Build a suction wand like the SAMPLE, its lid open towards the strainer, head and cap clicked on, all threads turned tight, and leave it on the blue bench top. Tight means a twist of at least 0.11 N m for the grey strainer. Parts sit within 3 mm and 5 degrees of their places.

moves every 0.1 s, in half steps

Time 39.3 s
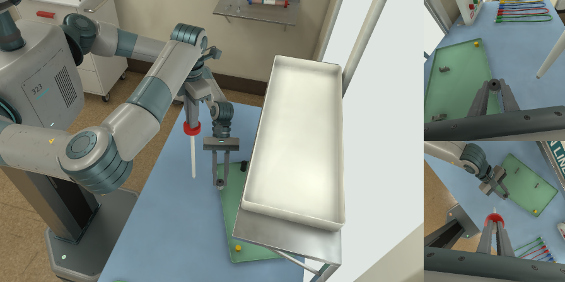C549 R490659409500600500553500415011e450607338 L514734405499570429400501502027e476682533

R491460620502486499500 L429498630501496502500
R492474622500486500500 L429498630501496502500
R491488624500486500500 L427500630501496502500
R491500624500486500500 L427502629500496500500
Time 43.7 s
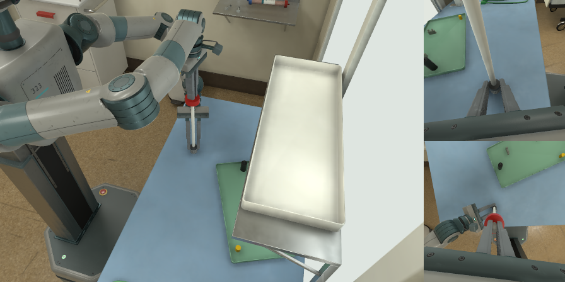C549 R488672456500600500457500410011e458608375 L487743455503570429400500496027e448671574

R497504499501656502500
R497504499501656502500
R497504499501656502500
R496504500500656500500e489466510
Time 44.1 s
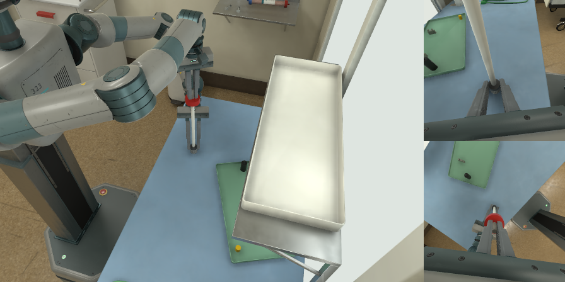C549 R488672455499600500402499481011e457603376 L487743455503571429400500496027e448671574

R496504500500656500500
R496504500500656500500
R497504499500656500500
R497504499500656500500e485462514
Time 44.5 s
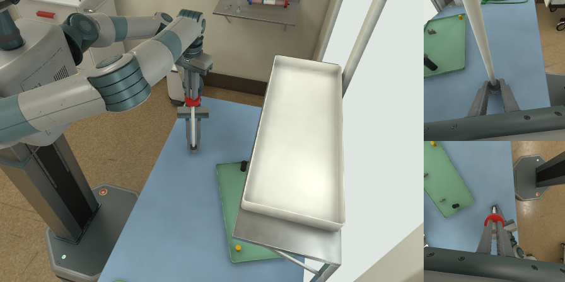C549 R488672456499600500420499560011e455597377 L487743455503570429400500496027e448671574

R497502499500656500500
R497502499500656500500
R497502499500656500500
R497502499500656500500e477454526
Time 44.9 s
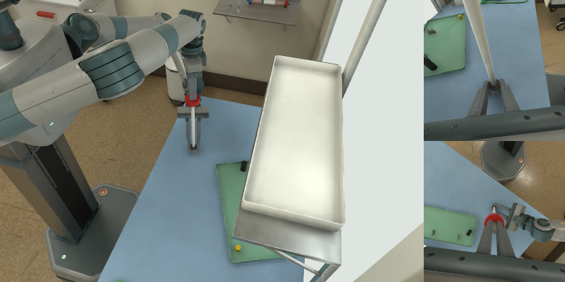C549 R488673455499600501491499600011e452590379 L487743455503571429400499496027e448671574

R498502501500656500500
R498502501500656500500
R498502501500656500500
R497502499500648500500
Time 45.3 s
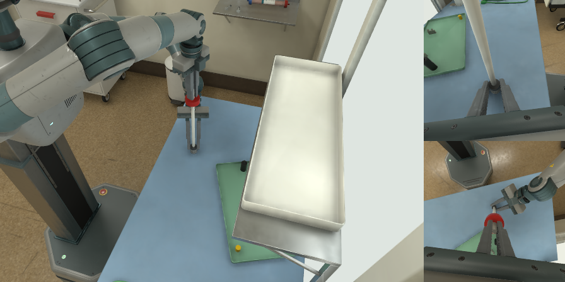C549 R488673456500600501568500573011e448582383 L487743455502571429400499496027e448671574

R497502499500610500500
hold
hold
hold
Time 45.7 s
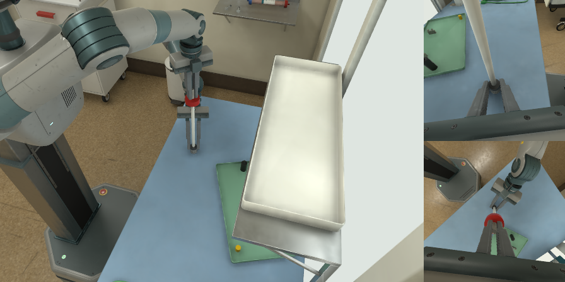C549 R488673456500600501590500544011e445578386 L487743455503571429400500496027e448671574

hold
hold
R497502499501500497512
hold
hold
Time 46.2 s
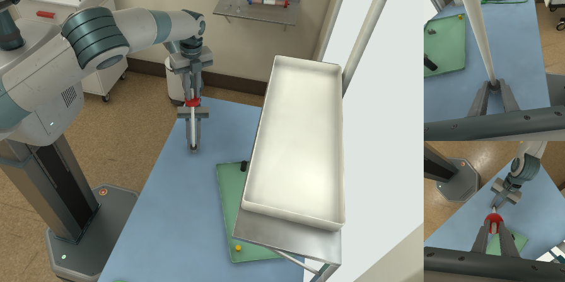C549 R488673456500600501590500543023e445578386 L487743455503571429400500496027e448671574

R497498499500500500500
R497498499500492500500
R497498499500454500500
R497498499500408500500
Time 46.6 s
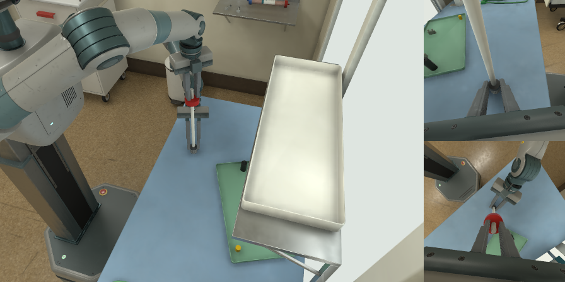C549 R488673456500600501588499548023e445578386 L487743455503571429400500496027e448671574

R496498497502372499500
R498498496502354499500
R496498497502348499500e528552475
R497498499501346497500
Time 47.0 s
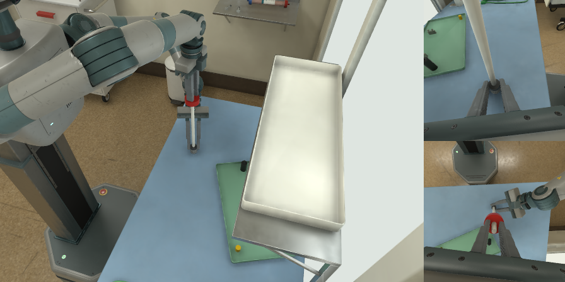C549 R488673456499600501534499594023e449585381 L487743454503571429400500496027e448671574

R497498499501346497500
R496498497501346497500
R496500497500346500500
R496500497500346500500
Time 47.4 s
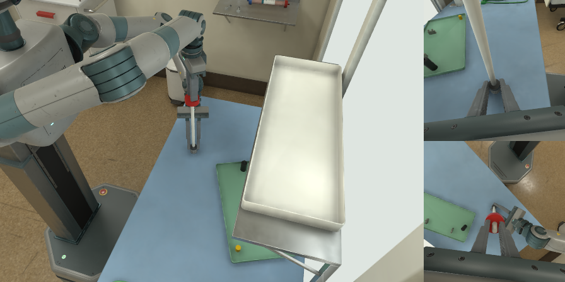C549 R488673456500600501453499588023e453593378 L487743455503571429400500496027e448671574

R497498499500346500500
R496498500501346497500e517542494
R495498498502346499500
R496498497501346497500
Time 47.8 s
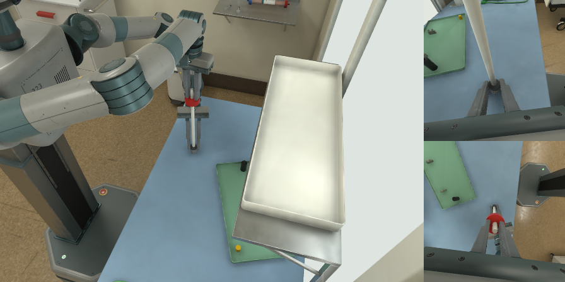C549 R488673456499600500406499535023e456599377 L487743455503571429400500496027e448671574

R496500497502346499500
R497498499502344499500
R496498497500344500500
R499498498499346498500e509530505
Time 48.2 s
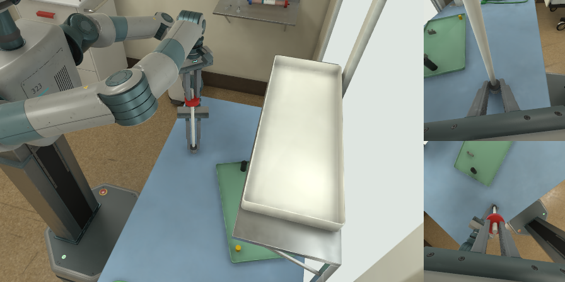C549 R488673456499600501417500445023e458606375 L487743455503571429400500496027e448671574

R496498497499346498500
R497500499501346497500
R495498498502344499500
R497498499502346499500
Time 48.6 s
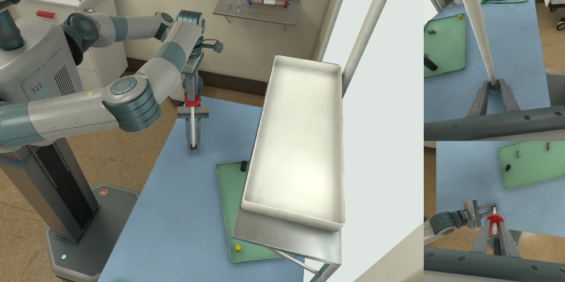C549 R488673456500600500485500401023e459610375 L487743455503571429400500496027e448671574

R496498497499346498500
R499498498499354498500
R497498499499392498500
R497498499500436500500
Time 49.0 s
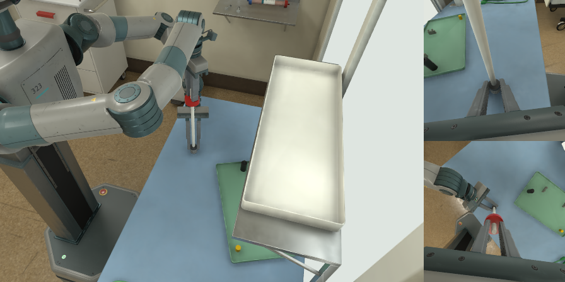C549 R488673456500600500559500419023e460614375 L487743455503571429400500496027e448671574

hold
hold
hold
R496498497500500500478
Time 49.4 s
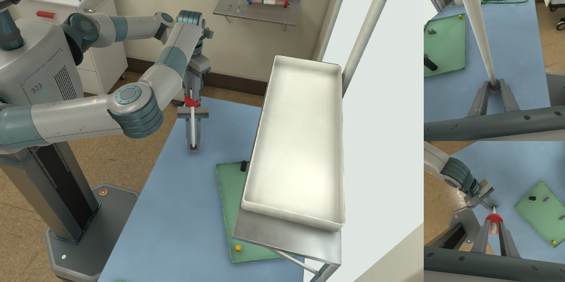C549 R488673456500600500568500427023e460614375 L487743455503571429400500496027e448671574

hold
hold
hold
hold
hold
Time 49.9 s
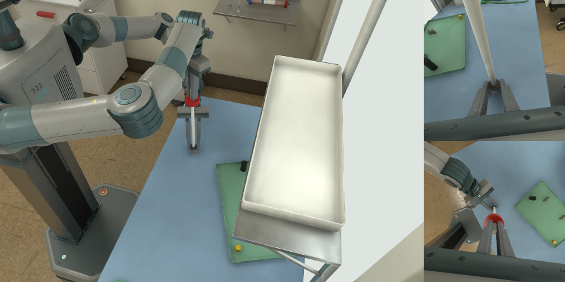C549 R488673456500600500568500427011e460614375 L487743455503571429400500496027e448671574

R497498499500546500500
R497498499500594500500e495482504
R497498499500634500500
R497498499500648500500
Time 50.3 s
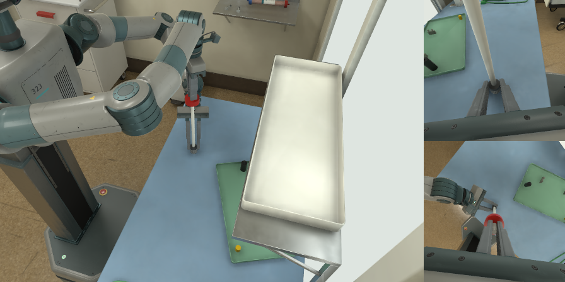C549 R488673456500600500527500404011e459612375 L487743455503570429400500496027e448671574

R496498497498652501500
R496498497498654501500
R496498497498654501500
R496498497498654501500
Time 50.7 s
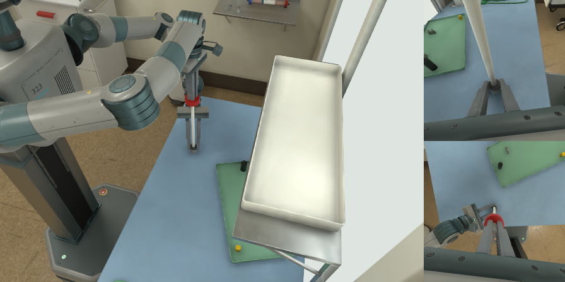C549 R488673456500600500448500415011e458608375 L487743455503570429400500496027e448671574

R497498499498654501500
R497498499500656500500
R496498500500656500500e491466509
R496498500500656500500
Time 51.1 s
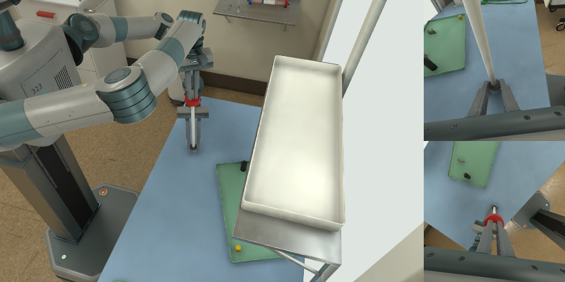C549 R488673456499600500402499482011e457604376 L487743455503570429400500496027e448671574

R497498499500654500500
R497498499500654500500
R497498499501654502500e486462511
R497498499500654500500
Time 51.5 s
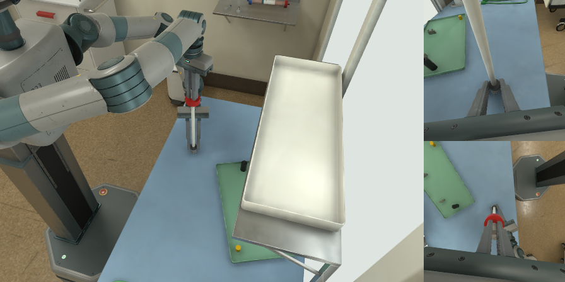C549 R488673456499600500414499552011e455598377 L487743455502570429400499496027e448671574

R497498499500656500500
R497498499500656500500 L497500499501498497500
R497498499500656500500
R497498499500654500500
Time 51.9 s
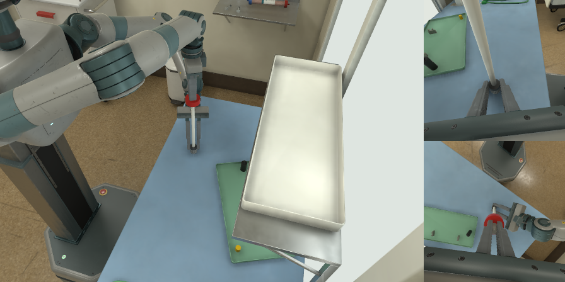C549 R488673456499600501492499600011e452590379 L487743455503570429400499495027e448671574

R497498499500654500500
R497498499500654500500
R499496498500654500500
R499496498500648500500e469452537
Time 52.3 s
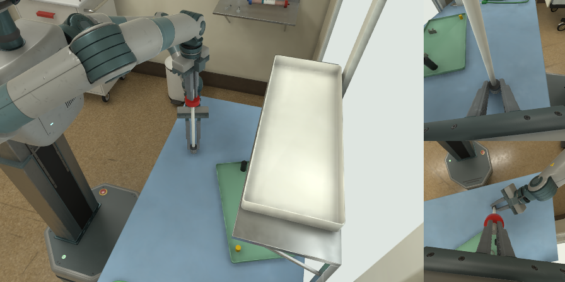C549 R488673456500600501568500573011e448583383 L487743455503571429400500495027e448671574

R499496498500608500500
R499496498499564498500
hold
R499496498
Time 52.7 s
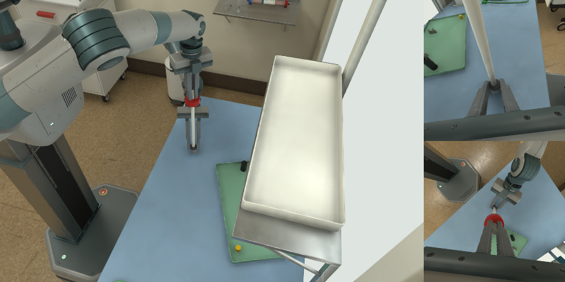C549 R488673456500600501590500543011e445578386 L487743455503571429400500495027e448671574

hold
hold
R499496498499500498512
hold
hold
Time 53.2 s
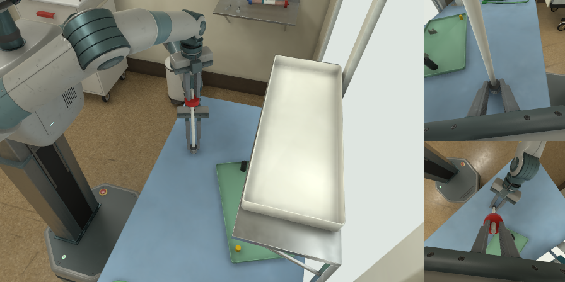C549 R488673456500600501590500543023e445578386 L487743455503570429400500495027e447671575

hold
R495500498502492499500
R495500498502454499500
R495498498502408499500
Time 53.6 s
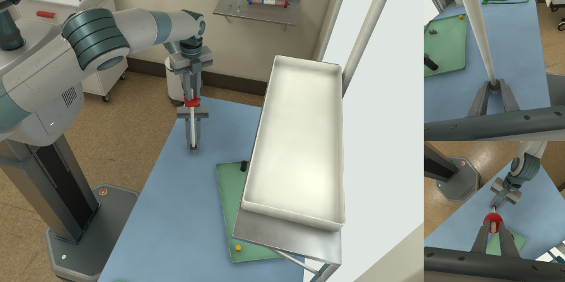C549 R488673456500600501588499547023e445578386 L487743455504570429400500495027e447671575

R497498499500372500500
R499498498499354498500
R499500498499348498500
R497498499502346499500
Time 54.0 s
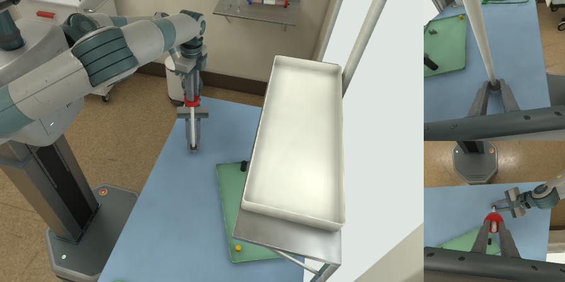C549 R488673456500600501535499594023e449586381 L487743455504570429400500495027e447671575

R496498497502346499500
R496498497502346499500
R496498497501346497500
R496500497501346497500
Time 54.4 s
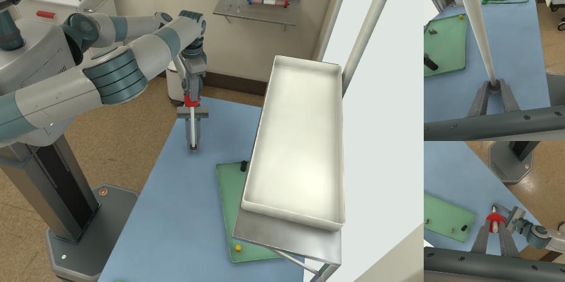C549 R488673456499600501454499589023e454594378 L487743455504570429400500495027e447671575

R497498499499346498500e517542498
R497498499500346500500
R497498499500344500500
R496500497500344500500
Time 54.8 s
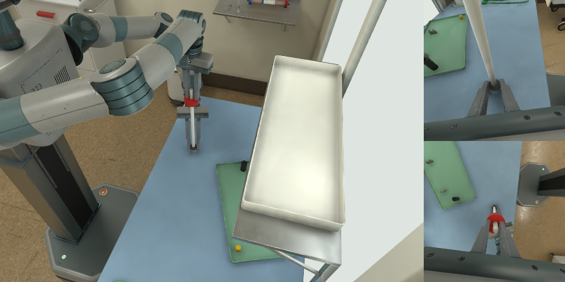C549 R488673456499600500403499525023e456600377 L487743455504570429400500495027e447671575

R498500496502344499500
R496498497502346499500
R497498499502346499500
R496498497501346497500e508526503
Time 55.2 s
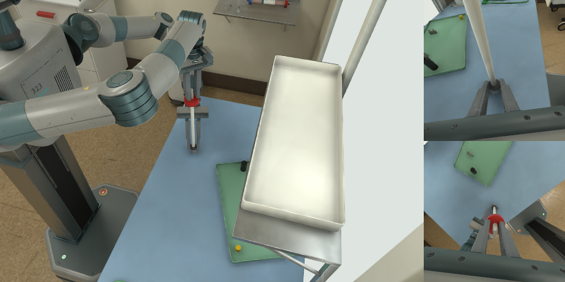C549 R488673456499600500411499454023e458606375 L487743455504570429400500495027e447671575

R497498499501346497500
R496498497499346498500
R497498499499346498500
R497498499499344498500
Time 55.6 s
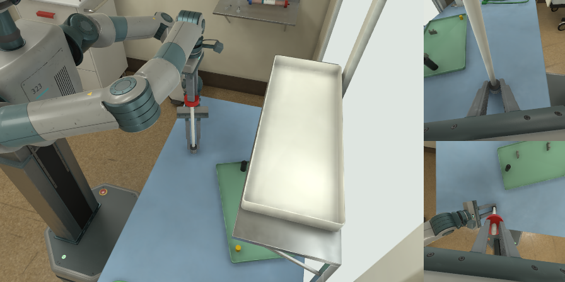C549 R488673456500600500485500401023e459610375 L487743455504570429400500495027e447671575

R497498499500344500500
R497498499500352500500
R496498497500392500500
hold
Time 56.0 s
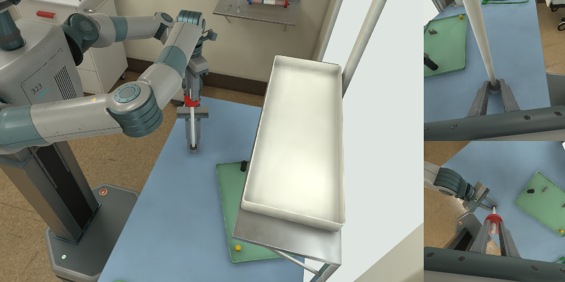C549 R488673456500600500553500416023e460614376 L487743455504570429400500495027e447671575

hold
R497498499500492500500
hold
R497498499502498499478
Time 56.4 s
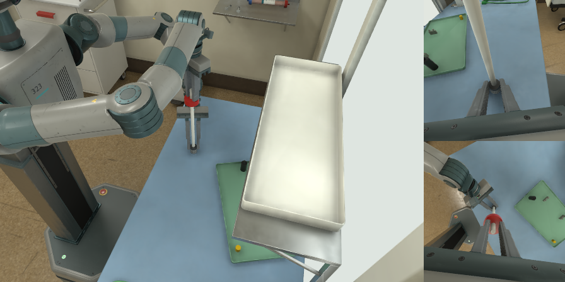C549 R488673456500600500568500427023e460615376 L487743455504570429400500495027e447671575

hold
hold
hold
hold
hold
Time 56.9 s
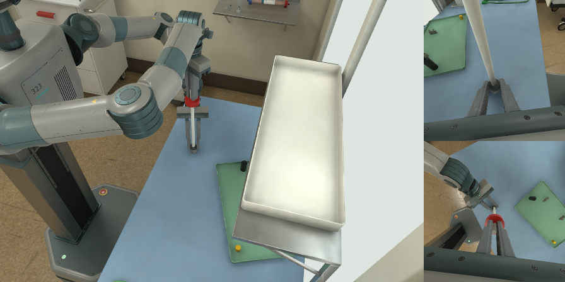C549 R488673456500600500568500427011e460615375 L487743455504570429400500495027e447671575

R497498499500548500500
R497498499500594500500
R497498499500634500500
R497498499498648501500e494474505
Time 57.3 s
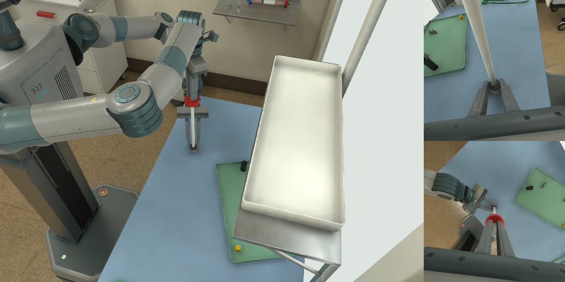C549 R488673456500600500537500407011e460613375 L487743455504570429400500495027e447671575

R496498497498652501500
R496498497498654501500
R496498497498654501500
R496498497498654501500
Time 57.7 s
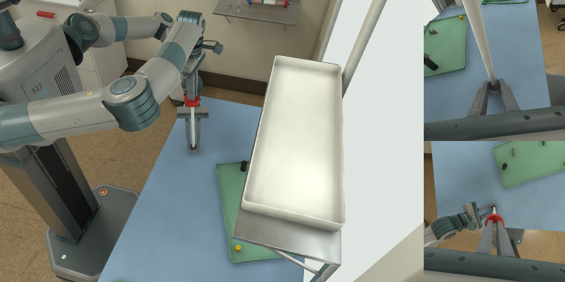C549 R488673456500600500457500410011e459609375 L487743455504570429400500495027e447671575

R497498499498654501500
R497498499500656500500
R497498499500656500500
R497498499500656500500e488464508
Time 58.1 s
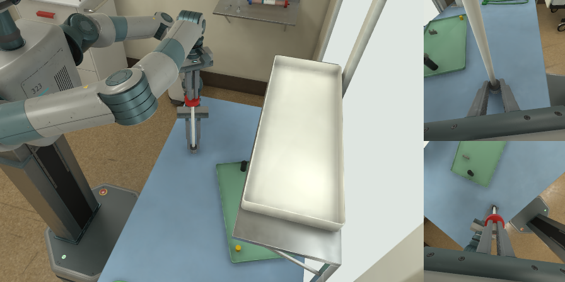C549 R488673456499600500404499471011e457604376 L487743455504570429400500495027e447671575

R497498499500654500500
R497498499500654500500
R497498499500654500500
R497498499500656500500
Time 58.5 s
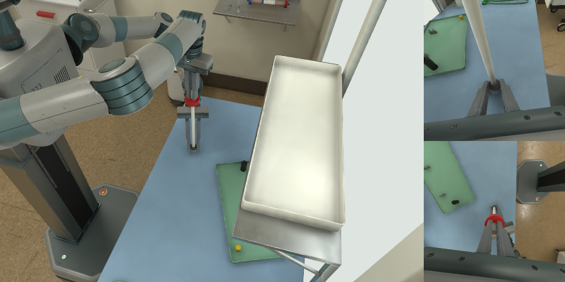C549 R488673456499600500414499552011e455598377 L487743455503570429400500495027e447671575

R497498499500656500500
R497498499500656500500e482456518
R497498499500654500500
R497496499500654500500
